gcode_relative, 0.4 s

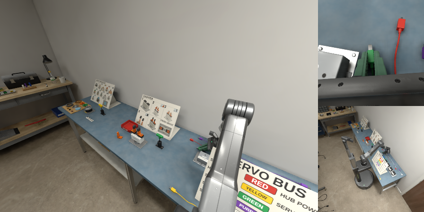R 607 154 17, -19 69 -70, 97 26 0, 12. Base. Camera -93 53 755, 71 50 -50, 58 -82 0

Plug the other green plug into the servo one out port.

G91 G1 X2.8 Y-8.7 Z20.6 A0.6 B-3.4 C3.5 S0.0
